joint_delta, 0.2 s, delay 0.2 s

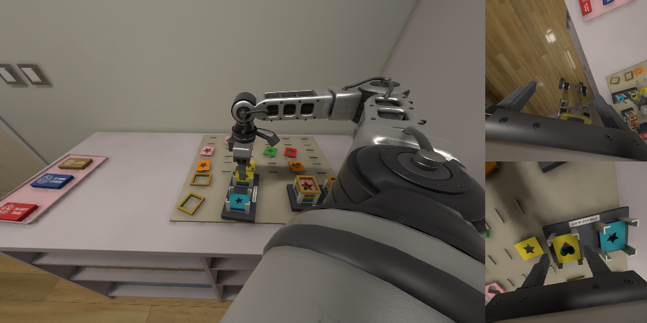R joints 90 85 -96 119 -93 85 4, 346 -371 949, 0 0 -100, -51 86 0, 65. L joints 144 13 -133 40 -38 115 -162, 481 206 1340, 0 0 -100, 0 -100 0, 110. Torso joints 432. Base. Head -50 40. Camera 95 -65 1314, 49 -59 -64, -77 -64 0

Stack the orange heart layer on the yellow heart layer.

R587629469478517554618500 L498499503495498503499500 T499 B500500500
